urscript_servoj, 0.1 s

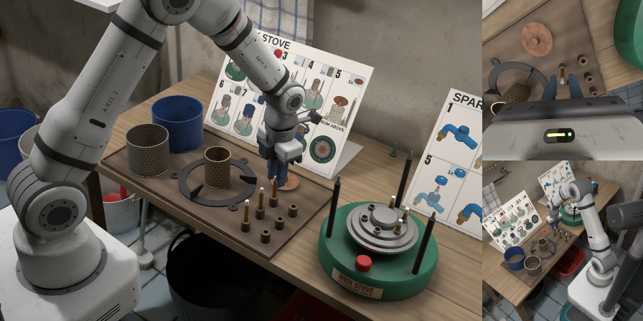R joints 16 31 110 1 38 1, 542 -141 91, 1 0 -100, -31 -95 -1, 23. Torso joints 487. Base. Camera -295 -703 884, 63 50 -60, 64 -76 4
servoj([0.2879, 0.5438, 1.9234, 0.0108, 0.6669, 0.0168])
rq_move(202)
set_torso([0.487])
set_base([0.000, 0.000, 0.0000])

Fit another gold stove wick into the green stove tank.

servoj([0.2876, 0.5468, 1.9248, 0.0104, 0.6612, 0.0169])
